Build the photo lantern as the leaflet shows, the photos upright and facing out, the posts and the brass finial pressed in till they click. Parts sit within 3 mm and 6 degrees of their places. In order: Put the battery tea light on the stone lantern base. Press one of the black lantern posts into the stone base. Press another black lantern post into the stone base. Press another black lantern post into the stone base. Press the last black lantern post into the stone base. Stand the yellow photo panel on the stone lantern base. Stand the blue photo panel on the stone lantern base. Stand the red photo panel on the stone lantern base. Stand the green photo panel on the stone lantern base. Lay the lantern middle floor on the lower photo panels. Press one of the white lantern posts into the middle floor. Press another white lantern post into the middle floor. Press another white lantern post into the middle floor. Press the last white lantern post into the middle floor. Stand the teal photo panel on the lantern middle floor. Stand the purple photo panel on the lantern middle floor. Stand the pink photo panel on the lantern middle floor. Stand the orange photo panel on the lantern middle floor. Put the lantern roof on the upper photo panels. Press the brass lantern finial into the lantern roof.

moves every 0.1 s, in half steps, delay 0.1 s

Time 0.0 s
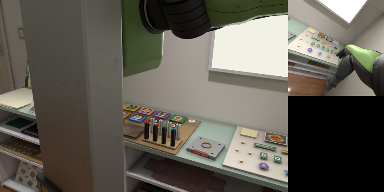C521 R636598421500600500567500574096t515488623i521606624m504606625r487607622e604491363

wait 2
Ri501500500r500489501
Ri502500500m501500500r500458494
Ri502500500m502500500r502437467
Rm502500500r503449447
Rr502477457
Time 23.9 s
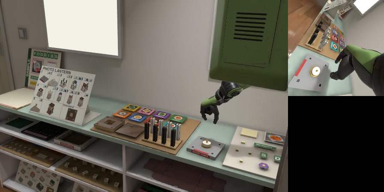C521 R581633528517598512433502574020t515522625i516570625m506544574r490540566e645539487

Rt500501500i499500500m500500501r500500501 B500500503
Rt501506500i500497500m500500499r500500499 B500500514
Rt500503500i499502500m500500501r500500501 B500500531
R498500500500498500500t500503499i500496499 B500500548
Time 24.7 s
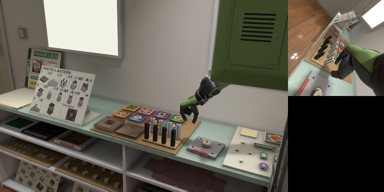C521 R553633527514598516419502558015t515525624i515568625m506544574r490540566e627539497

B500500546
B500500529
B500500512
R502500501
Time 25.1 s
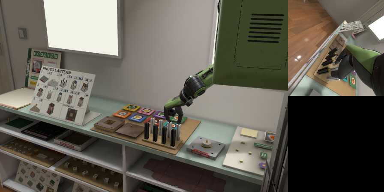C521 R537633523512598517412502548015t515525624i515568625m506544574r490540566e612539504

hold
hold
hold
R500502500
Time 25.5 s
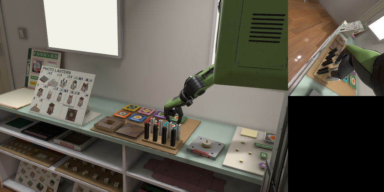C521 R538633523512598517412502548015t515525624i515568625m506544574r490540566e612539504

R502518499
R504536499501498502500
R504548499
R501550498
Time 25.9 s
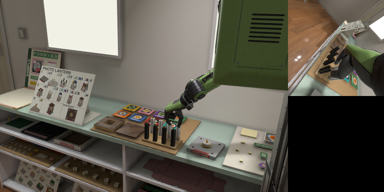C521 R539640523511598518412501547015t515525624i515568625m506544574r490540566e614547497

R499544498
R498532499
R498518501500500500500
hold
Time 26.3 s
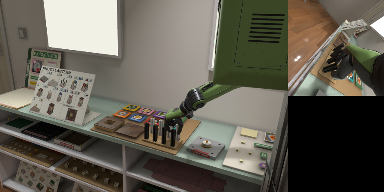C521 R538647523510598518412500547015t515525624i515568625m506544574r490540566e613555491

R500500500
Rt500504500i500497500
Rt500505500i500496500
Rt500505500i500496500
Rt500504500i500496500
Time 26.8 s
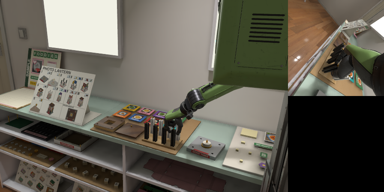C521 R538647523510598518412500547011t515528624i515566625m506544574r490540566e613555491

Rt500504500i500496500
Rt500504500i500496500
Rt500499500i500499500
Rt501504499i501496499m500500499r500500499
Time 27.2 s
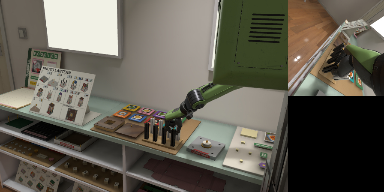C521 R538647523510598518412500547006t515532625i515562626m506544574r490540566e613555491

Ri501495498m500500497r500500497
Rt501506499i501495499
Rm500500497r500500497
Rm500500497r500500497
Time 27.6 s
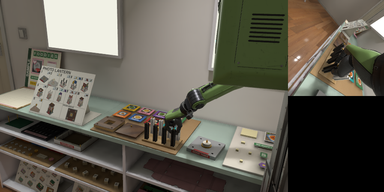C521 R538647523510598518412500547005t515532625i516562625m506544571r490540563e613555491

Rm500500497
R500498500m500500497r500501498
R500482500
R499462502
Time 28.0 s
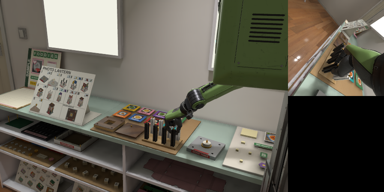C521 R538647523510598518412500547005t515533625i516562626m506544568r490541561e613555491

R505444504499498498500
R509434505497496495500
R507444504497494495500
R503460503497496495500
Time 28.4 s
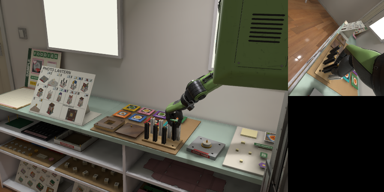C521 R539634524512598517411503545005t515533625i516562626m506544567r490541560e611537505

R502480501499498496500
hold
R502498499
hold
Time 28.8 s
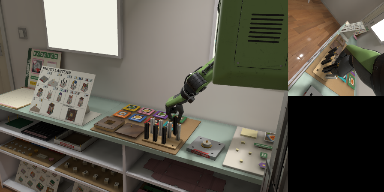C521 R540631524514598517410505544005t515533625i516562626m506544567r490541560e609531509

hold
hold
B500500491
B500500476
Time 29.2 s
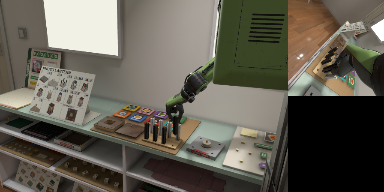C521 R540631524514598517410505544005t515533625i516562626m506544567r490541560e610531509

B500500458
B500500444
R504500501 B500500435
B500500432
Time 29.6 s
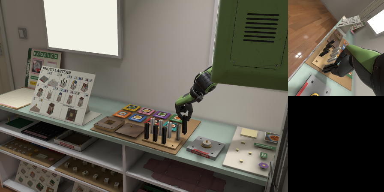C521 R558631528516598515417505556005t515533625i516562626m506544567r490541560e627531503

B500500433
B500500439
B500500450
B500500465
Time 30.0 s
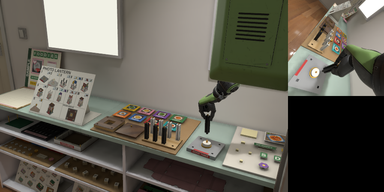C521 R584631529519598511429505570005t515533625i516562626m506544567r490541560e646531492

B500500483
R496500498
hold
hold
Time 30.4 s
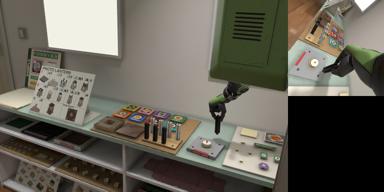C521 R590631528519598511433505574005t515533625i516562626m506544567r490541560e649532489

R500498500
hold
hold
R508512499498488500500
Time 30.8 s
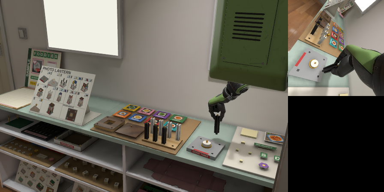C521 R590631528519598511432505574005t515533625i516562626m506544567r490541560e649531489

R516524497498476500500
R526538494498470502500
R528546494500472504500
R522544494504482506500
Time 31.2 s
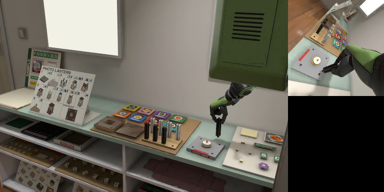C521 R593637528516598513421505561005t515533625i516562626m506544567r490541560e651535484

R510536493504492506500
R502520496
hold
hold
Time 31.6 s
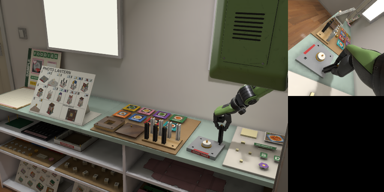C521 R595643527512598516417501556005t515533625i516562626m506544567r490541560e651541479

R498502502500504500500
R498504500500506500500
R500504500500506500500
R500504500
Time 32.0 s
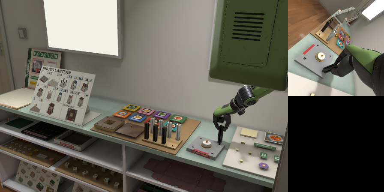C521 R595644527513598516419501558005t515533625i516562626m506544567r490541560e651543478

R500504500
R500504498
R500506498500500502500
R500506498
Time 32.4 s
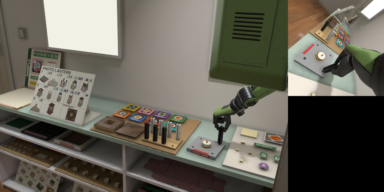C521 R595645527512598516419501559005t515533625i516562626m506544567r490541560e651544477

R500504500
hold
hold
hold
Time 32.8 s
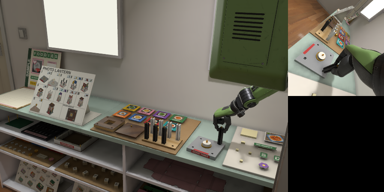C521 R595645527512598516419500559005t515533625i516562626m506544567r490541560e651545476

R500502498500498500500
R502506496502496500500t501504499i500496499
R502512496m500500501
R502518498502500502500t501503499i500497499r500500501
R504520498
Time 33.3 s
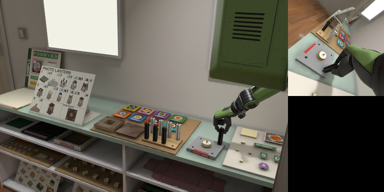C521 R596647526511598517418499558005t516533625i515562626m506544568r490541560e650547474

R508520499502500500500m500500501
R508518499502500500500t500503499r500500501
R512522497
R512520497m500499504
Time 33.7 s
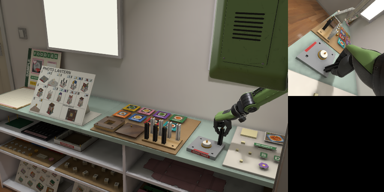C521 R596650526510598519418497558006t516532624i516561625m506544566r490541561e650550472

R512516497t499503499
R506504498
R498492498498502498500
R496486500
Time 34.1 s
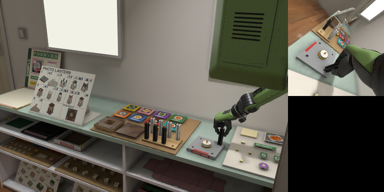C521 R596649526511598518418498558006t516532624i515562625m506544567r490541562e650549473

R496484500498500498500
hold
hold
hold
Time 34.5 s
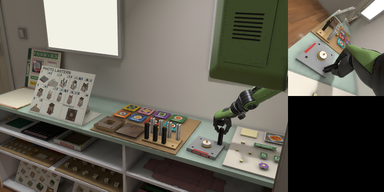C521 R596647526512598517419500558005t515533624i515562626m506543570r490541562e651547474

Rt500501500i500497499
Ri500499500
Rt500499500i500501500
Rt500498500i500502500
Rt500496500i500503500
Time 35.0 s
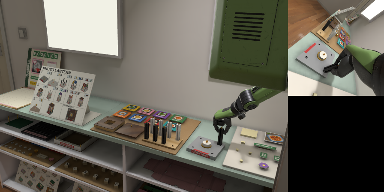C521 R596647526512598517419500558007t515532624i515564626m506543570r490541562e651547474

Rt500495500i500504500
Rm500500501r500500501
Rm500500502r500499502
Rt500499500m500500502r500499503
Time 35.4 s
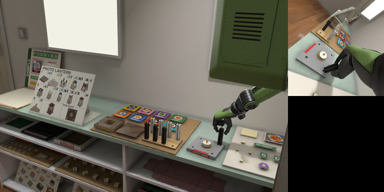C521 R596647526512598517419500558013t515527624i515568626m507543571r490541563e651547474

Rt500499500m500500502r500499503
R500496500m500500502
R500482502498498498500m500500502
R500466504494500496500t500499500r500500501
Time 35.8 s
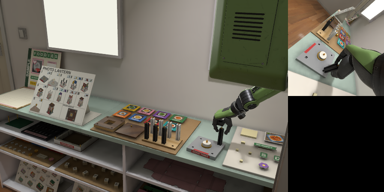C521 R596645526512598516418500558014t515526624i515568626m507543573r490540565e651545476

R499456508492506495500
R497456512493514492500
R498462526498530494500
R501470538502544498500
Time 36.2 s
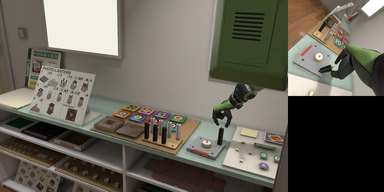C521 R596637529518598511426506567015t515526624i515568626m507543574r490540566e650533486

R503478536504544502500
R504484526506534502500
R503492514504518500500
hold
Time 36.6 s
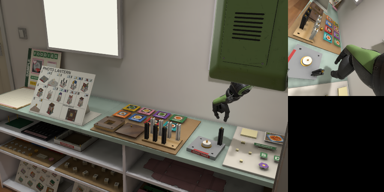C521 R596633535519598509444503583015t515526624i515568626m507543574r490540566e648532489

hold
B500500501
B500500508
B500500521
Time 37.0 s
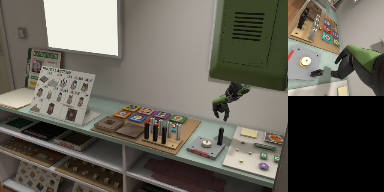C521 R595633535519598509444503583015t515526624i515568626m507543574r490540566e648533489

R498498500 B500500537
R496498500 B500500551
B500500562
R496500500 B500500569
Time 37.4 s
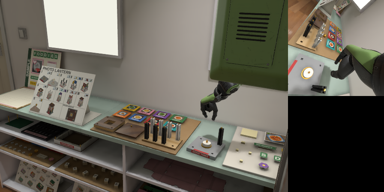C521 R575633537518598512433503574015t515526624i515568626m507543574r490540566e634533498

B500500573
R500500500500500500500 B500500573
B500500570
B500500562
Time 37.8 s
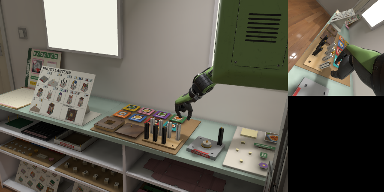C521 R548633534515598515420503560015t515526624i515568626m507543574r490540566e616533506

B500500552
B500500539
B500500525
R503500499
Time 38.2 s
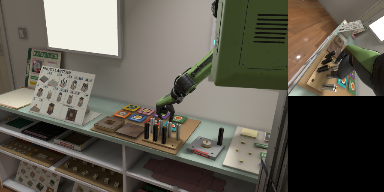C521 R527633528513598517412503547015t515526624i515568626m507543574r490540566e596533511

R504500502
R502500501
hold
hold
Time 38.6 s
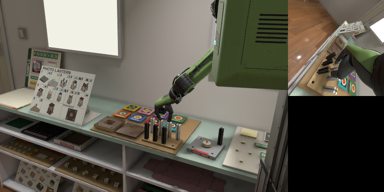C521 R527633528513598517412503547015t515526624i515568626m507543574r490540566e595533511

R500502500
R503518499
R506534501501498503500
R504548500
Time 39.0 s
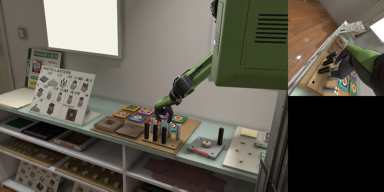C521 R528636528512598517412503547015t515526624i515568626m507543574r490540566e597535510

R501552498501500503500
R499546497501500503500
R498532499
R497518501
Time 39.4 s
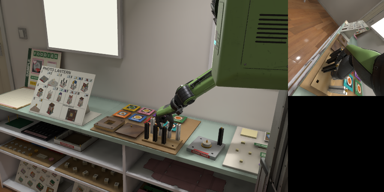C521 R528646528510598518412501547015t515526624i515568626m507543574r490540566e600550499

R498506499
hold
Rt500503500i500495499
Rt500504500i500494499
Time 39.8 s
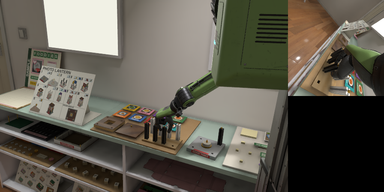C521 R528647528510598518412500547014t515526624i515567626m507543574r490540566e600552499

Rt500504500i500495500
Rt500504500i500496500
Rt500503500i500496500
Rt500503500i500495500
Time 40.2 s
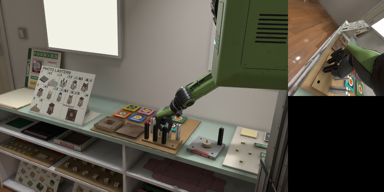C521 R528647528510598518412500547007t515530624i515562625m507543574r490540566e600552499

Rt500501500i500498500
Rt501504499i501496499m500500498r500500498
Ri501496498m500500497r500500497
Rt500507498i501494498m500500497
R500500500t500506499m500500497r500500497
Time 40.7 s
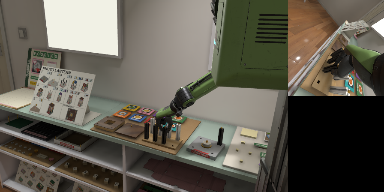C521 R528647528510598518412500547006t515531624i516560625m507543571r490540564e600551499

Rm500500497
Rr500501498
R500496500
R499482502
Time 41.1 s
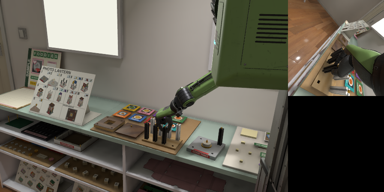C521 R528647528510598518412500547005t515531624i516560625m507543569r490540561e600551499

R501462498m500501499r500501499
R507446484498500495500
R515438470496502489500
R519444462497502488500
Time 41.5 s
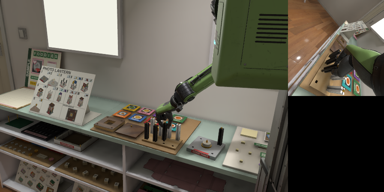C521 R529638526513598517412503547006t515531625i516560625m507544567r490542560e599537508

R515458465498502490500
R510478478
R506492492499500497500
hold
